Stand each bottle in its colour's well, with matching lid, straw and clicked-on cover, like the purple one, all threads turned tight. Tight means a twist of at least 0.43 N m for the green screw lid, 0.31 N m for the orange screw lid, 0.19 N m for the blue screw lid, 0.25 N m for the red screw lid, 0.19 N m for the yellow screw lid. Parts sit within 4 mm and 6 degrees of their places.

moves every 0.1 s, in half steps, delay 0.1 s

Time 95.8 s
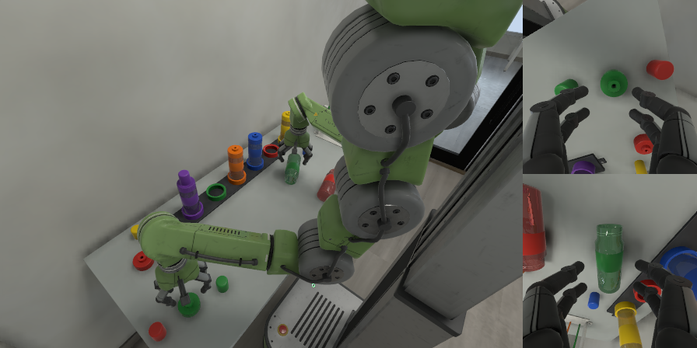C543 R537664448503598517402500520072t518456647i518544647m482544647r482456647e594606387 L455668318500600501410501456062t519539646i518461646m482461646r482539646e531607311

R503500499500500500500
hold
hold
hold
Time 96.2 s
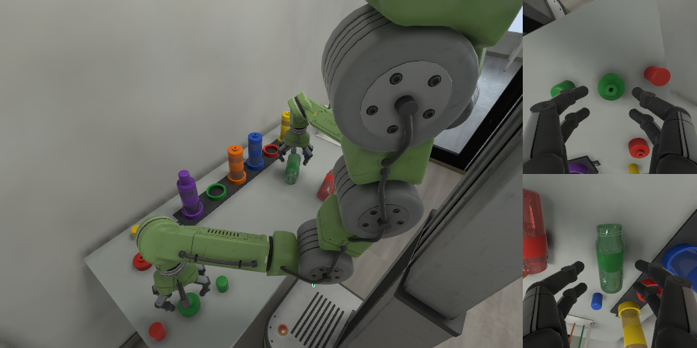C543 R537664448504598517403500522072t518456647i518544647m482544647r482456647e593606387 L454669316500600500411500454062t519539646i518461646m482461646r482539646e531608311

hold
L500500500
hold
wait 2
R501514498 L504514497
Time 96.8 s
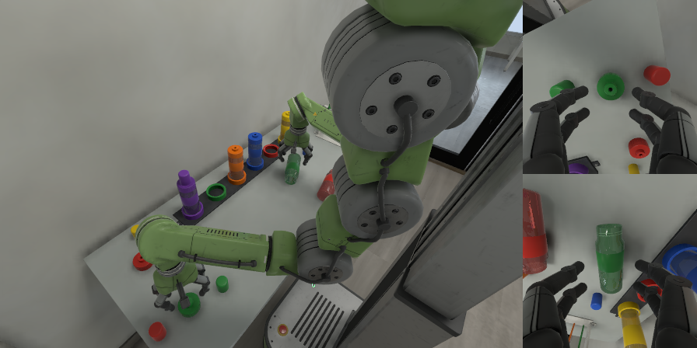C543 R537664448504598517402500522072t518456647i518544647m482544647r482456647e593606387 L454669316500600500411500454062t519539646i518461646m482461646r482538646e531608311

R502534497 L502532497502500501500
R502556497 L502552497
R502570497499498502500 L502564497
R501560498 L504558497
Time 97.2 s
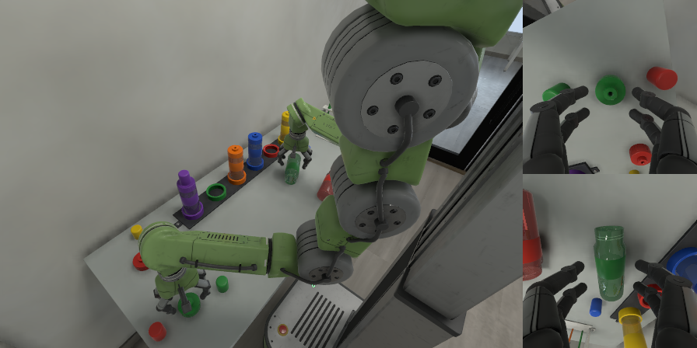C543 R537671448504598517402500522072t518456647i518544647m482544647r482456647e593606387 L454675316500600501411500454062t519539646i518461646m482461646r482539646e531608311

R501538498 L503536499
R501518498 L503516499
L503504499
hold
